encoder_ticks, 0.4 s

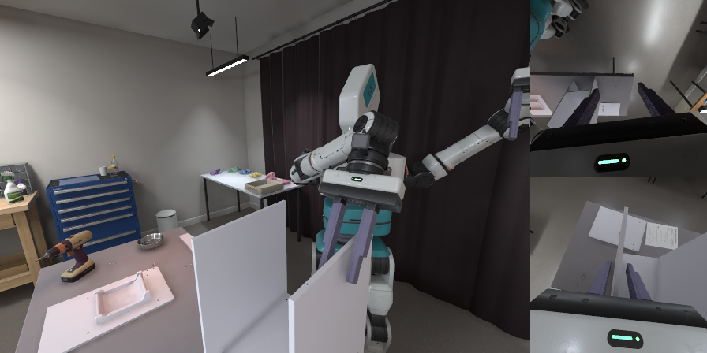R joints 105 -3 -67 26 -131 96 54, 714 -163 469, 45 -28 -85, -53 -85 0, 36. L joints 159 48 -113 70 126 -113 -2, 406 337 663, 30 -17 -94, 49 87 0, 90. Torso joints 402. Base. Camera 1053 -215 703, -96 -19 -22, -19 98 -3
3244,2017,1284,2341,558,3135,2662,36,3862,2597,767,2849,3481,757,2029,90,402,0,0,2048

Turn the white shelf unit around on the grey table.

3266,2026,1281,2382,565,3198,2664,36,3862,2596,767,2849,3481,758,2030,90,402,0,0,2048
